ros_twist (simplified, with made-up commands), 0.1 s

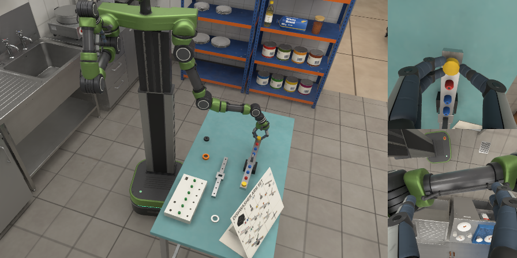R 254 -201 1659, 0 0 -100, 100 0 0, 126, tips 0 -75 146, 12 74 147, -12 74 147. L 93 758 956, -1 -2 -100, 26 97 -2, 20, tips 0 19 145, 12 -18 146, -12 -18 146. Base. Camera 1689 402 2451, -73 -5 -68, -9 100 3

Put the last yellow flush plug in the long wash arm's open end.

right_twist: {linear: {x: 0.000, y: 0.000, z: 0.000}, angular: {x: 0.00, y: 0.00, z: 0.00}}
right_gripper: {position: 0.126}
right_thumb: {thumb_x: 0.000, thumb_y: 0.000, thumb_z: 0.000}
right_index: {index_x: 0.000, index_y: 0.000, index_z: 0.000}
right_middle: {middle_x: 0.000, middle_y: 0.000, middle_z: 0.000}
left_twist: {linear: {x: 0.000, y: 0.000, z: 0.000}, angular: {x: 0.00, y: 0.00, z: 0.00}}
left_gripper: {position: 0.005}
left_thumb: {thumb_x: 0.000, thumb_y: 0.000, thumb_z: 0.000}
left_index: {index_x: 0.000, index_y: 0.000, index_z: 0.000}
left_middle: {middle_x: 0.000, middle_y: 0.000, middle_z: 0.000}
cmd_vel: {linear: {x: 0.000, y: 0.000}, angular: {z: 0.00}}
